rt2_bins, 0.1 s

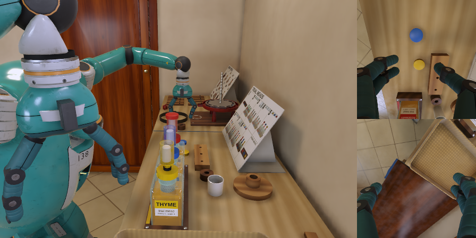R 305 -426 338, 0 0 -100, 77 64 0, 121, tips 0 -70 146, 12 69 147, -12 68 147. L 441 402 163, 0 -1 -100, 100 -5 0, 60, tips 0 39 145, 12 -38 146, -12 -38 146. Base. Camera 459 -714 544, -3 94 -34, 100 3 0

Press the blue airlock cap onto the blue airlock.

0 128 128 128 128 128 128 10 128 128 128 128 128 128 128 128 128 129 136 113 128 128 128 133 128 128 128 128 128 128 128 128 128 128 128 128
